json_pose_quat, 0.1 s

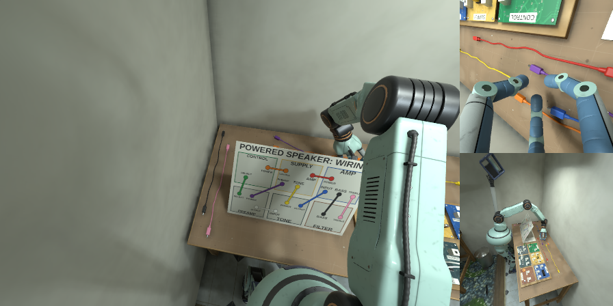R 518 -192 60, -22 -60 -77, 27 72 -64, 26, tips 0 -21 147, 18 11 147, -19 11 147. Base. Camera 38 224 754, 53 11 -84, 20 -98 0
{"arm": {"position": [0.518, -0.192, 0.060], "rotation": [0.061, -0.166, -0.926, 0.333], "gripper": 0.026, "thumb": [0.000, -0.021, 0.147], "index": [0.018, 0.011, 0.147], "middle": [-0.019, 0.011, 0.147]}, "base": [0.000, 0.000, 0.000]}

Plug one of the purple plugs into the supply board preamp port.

{"arm": {"position": [0.516, -0.197, 0.046], "rotation": [0.059, -0.167, -0.925, 0.337], "thumb": [0.000, -0.020, 0.147]}}
